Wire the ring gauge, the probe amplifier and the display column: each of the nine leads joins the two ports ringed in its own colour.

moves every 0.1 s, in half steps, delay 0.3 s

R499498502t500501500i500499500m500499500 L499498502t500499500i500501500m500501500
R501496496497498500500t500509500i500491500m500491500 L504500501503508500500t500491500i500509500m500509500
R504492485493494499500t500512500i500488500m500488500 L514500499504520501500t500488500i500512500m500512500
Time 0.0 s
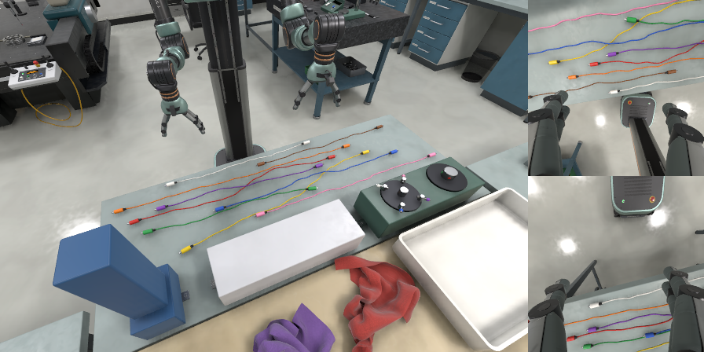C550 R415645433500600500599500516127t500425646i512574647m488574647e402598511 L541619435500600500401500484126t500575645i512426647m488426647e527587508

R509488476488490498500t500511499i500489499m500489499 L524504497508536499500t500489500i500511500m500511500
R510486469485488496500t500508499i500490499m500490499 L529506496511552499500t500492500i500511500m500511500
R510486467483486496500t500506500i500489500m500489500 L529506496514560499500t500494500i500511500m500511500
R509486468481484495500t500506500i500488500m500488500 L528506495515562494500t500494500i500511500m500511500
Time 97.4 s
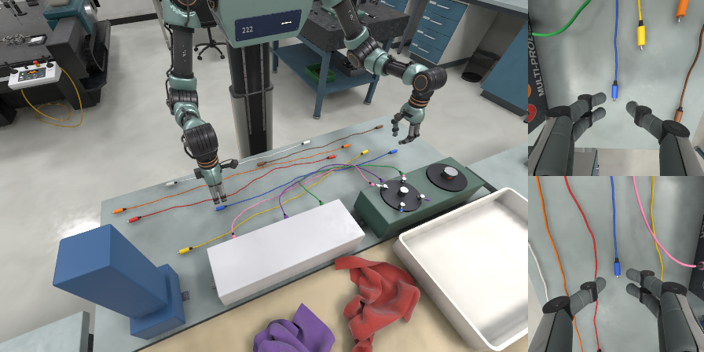C550 R456658366500600500537500407028t500477645i512522647m488522647e423616437 L628658434500600500462500593028t500523645i512478647m488478647e595606506

R498554499 L499554502
R499550502 L499546502
R499536502 L497536500
R499524502 L499524502
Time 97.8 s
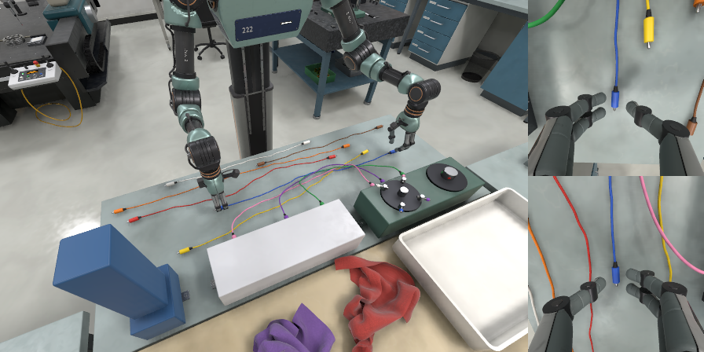C550 R456669366500600501537501407028t500477645i512522647m488522647e425616438 L628669434500600501462499593028t500523645i512478647m488478647e592608504

R499512502 L499512502
hold
Li500499500
Rm500501500
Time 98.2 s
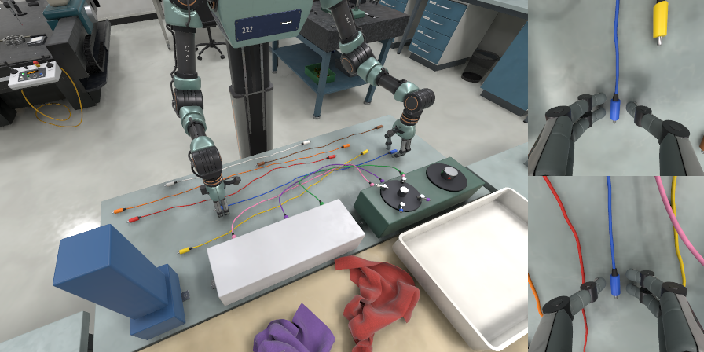C550 R456676365500600501537501407027t500477645i512522646m488521646e427617439 L628676434500600500462500593027t500523645i512479647m488478647e589610503

Rt500504500i500496500m500497500 Lt500496500i500504500m500504500
Rt500505500m500496500 Lm500505500
Ri500495500m500496500 L500500503t500495500i500505500
Rt500505500i500495500m500496500 Lt500495500i500505500m500505500
Rt500505500i500495500m500496500 Lt500495500i500505500m500505500
Rt500505500i500495500m500496500 L500500500499500502500t500495500i500505500m500505500
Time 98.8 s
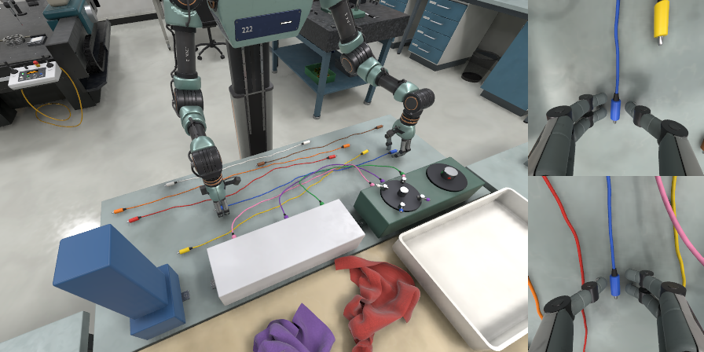C550 R456676365500600500537500407023t500480645i512520646m488520646e427617439 L628676434500600500462500593023t500521645i512481647m488481647e589610502

Rt500505500i500495500m500496500 Lt500495500i500505500m500505500
Rt500505500i500495500m500496500 Lt500495500i500505500m500505500
Rt500501500i500498500m500495500 Lt500495498i500503499m500503499
Rt500506498i500496499m500497499 L500502500t500484493i500511495m500511495
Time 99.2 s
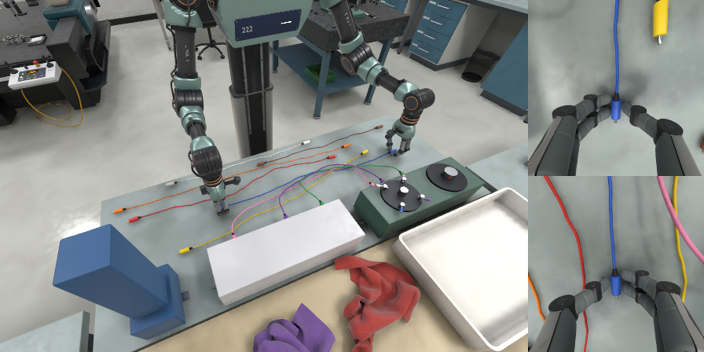C550 R456676366500600501537501407014t500484646i512514646m488515646e427617439 L628676434500600500462500593013t500516645i512486647m488486647e589610502

Rt500517492i500488495m500489495 Lt500475485i500519490m500519490
Rt500527485i500481490m500482491 Lt500472484i500521489m500521489
Rt500529484i500478489m500480490 L499500502i500521490m500521490
Rm500480490
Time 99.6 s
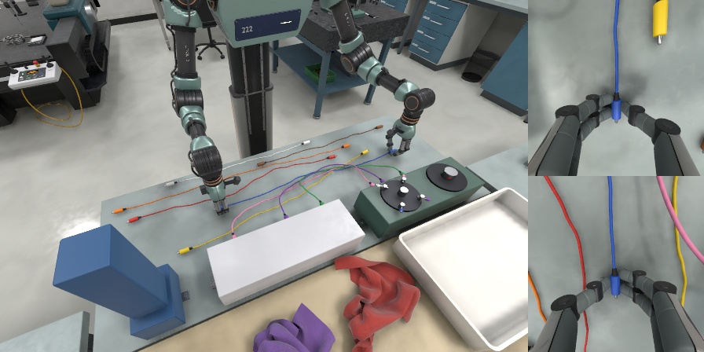C550 R456676366500600501537501407011t500484646i512512647m488512647e427617439 L628676434499600500463500593008t500514645i512488647m488488647e589610502

Rt500527485
hold
R499498502 L499496502
R505482504 L493480499
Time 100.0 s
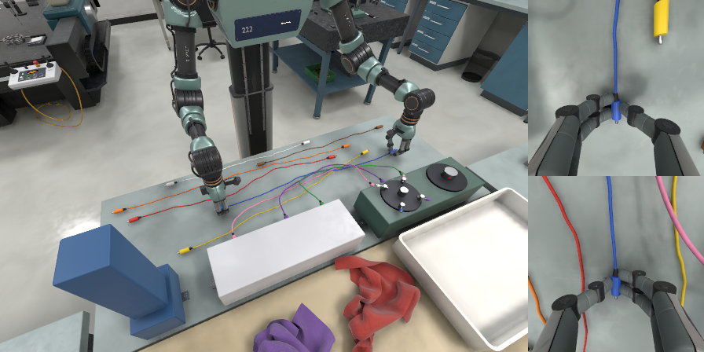C550 R456676365500600500537501407007t500488645i512511646m488511646e427617439 L628676434499600500463500593006t500512644i512489646m488489646e589610503

R512464505500498500500t500524487i500480490m500481491 L485460496500504500500t500476487i500519491m500520491
R515448507500482500500t500518491i500484493m500486493 L481444495500518500500t500482491i500515493m500515493
R516440509500464500500 L478436495500536500500
R522438505500448500500 L476436488500552500500i500515494
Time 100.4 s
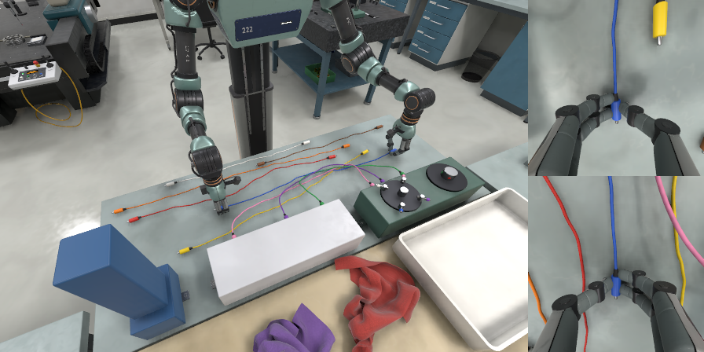C550 R456675366500600501537501407006t500488645i512511646m488511646e427617439 L628675433499600500462500593006t500512644i512489646m488489646e590610503

R525446498500438500500m500486494 L476446479500560500500
R533460489500432500500 L473460464500566500500
R540474481500432500500 L471476454500566500500
R543484476501434498500 L469486453500566500500
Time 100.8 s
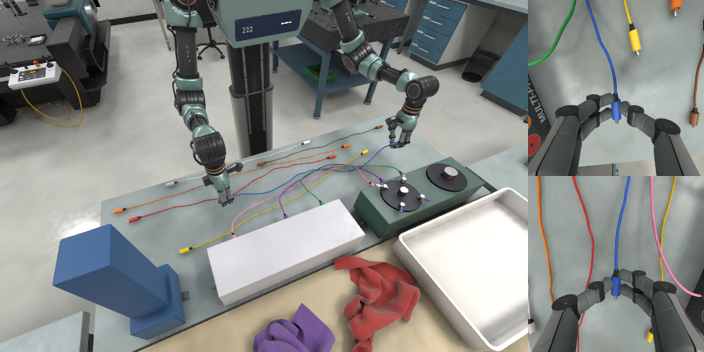C550 R460663367499600500558500419007t500488645i512511646m488511646e429617439 L624662431500600500486500599006t500512644i512489646m488489646e590609504

R543488474500434500500 L471490454500568500500
R542490475500432500500 L471490454500568500500
R543492474500432500500 L469492453500566500500
R546492471498432499500 L466492450498566499500
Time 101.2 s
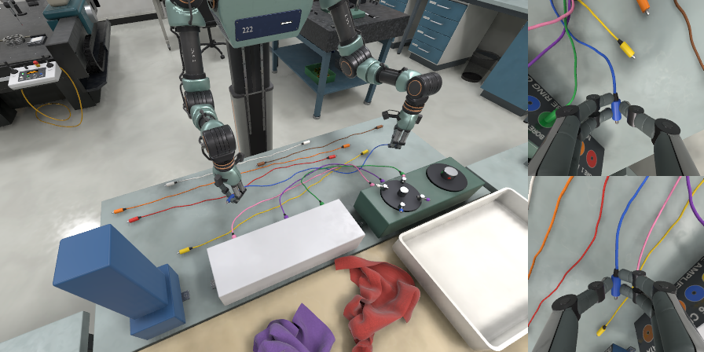C550 R469657363500600500590500457007t500488645i512511646m488511646e439616434 L618656422499600500535500594006t500512644i512489646m488489646e586611494

R547494469498432499500 L467492446498566499500
R548500462500436500500 L469496440500564500500i500515493
R547508456500440500500 L472504434500560500500
R535530462498462499500 L487530444498536499500
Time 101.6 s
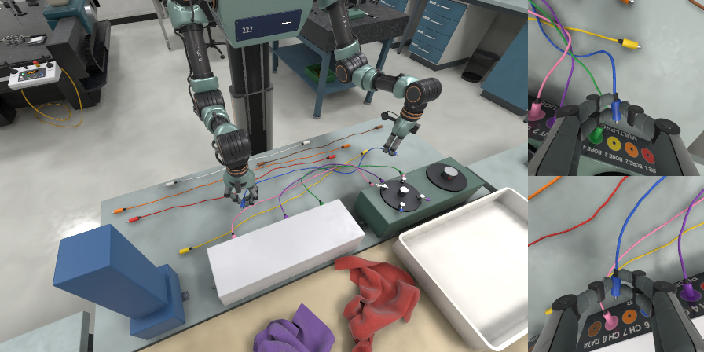C550 R479655357500600500600500507007t500488645i512511646m488511646e449614429 L611655411499600500576501565006t500512644i512489646m488489646e579611482

R517548470t500519491i500482492m500484493 L504550461498512499500
R506544484t500522489i500480491m500482492 L508548481t500481490i500516492m500516492
R502530491t500525487i500478489m500480491 L505532491t500478489i500518491m500519491
R500514497t500524487i500479489m500481491 L500514497m500518492
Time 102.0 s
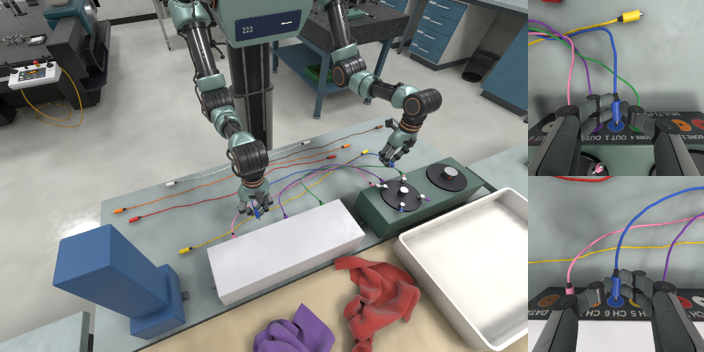C550 R489658348500600500589500546007t500488645i512511646m488511646e457608421 L607657398499600500595501531006t500512644i512489646m488489646e574608470

R499502502t500518492i500484493m500486494 L499502502t500482491i500515493m500515493
hold
Rt500518491
L500498500500502500500
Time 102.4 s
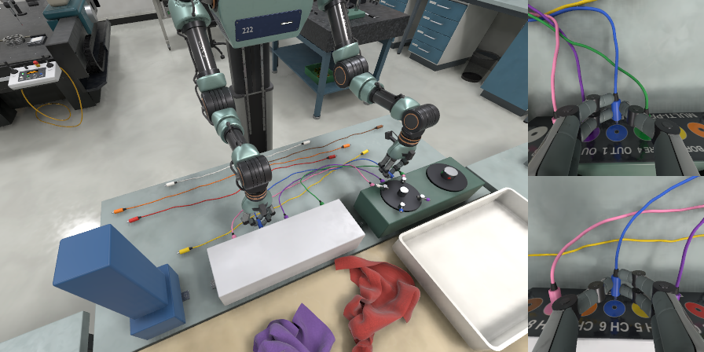C550 R490666345500600500589500546006t500488645i512511646m488511646e458607419 L608665394500600500595500530006t500512645i512489646m488489646e574606467

R501494496 L502496494
R502492491500502500500 L502494488500502500500
R502494488 L502496488500502500500
R502498491 L503498490
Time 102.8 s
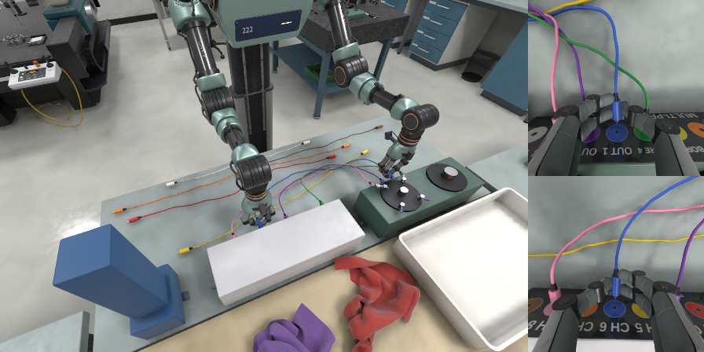C550 R490666345500600500589500546007t500487645i512511646m488511646e458607419 L608666394500600500596500530006t500512645i512489646m488489646e574606467

R502498491 L504498493
R504498493 L504498493
R504496493 L503496490
R503496490 L503496490
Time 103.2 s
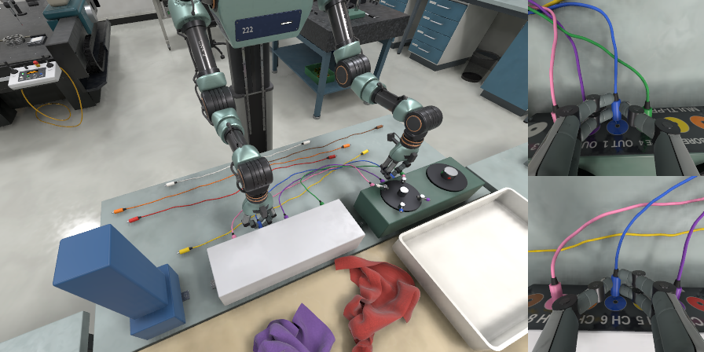C550 R491665343500600500589500545007t500487645i512511646m488511646e459605416 L609665392499600500596500528006t500512645i512489646m488489646e575604464

R504496485t500520490i500483491m500485493 L503496487t500480491i500516493m500516493
R507496482t500523488i500480490m500483492 L506494484t500478488i500518491m500519491
R507494480t500525487i500478489m500481491 L508494481t500475486i500520490m500520490
R508494475t500526485i500477488m500480490 L508496478t500474485i500521489m500521489
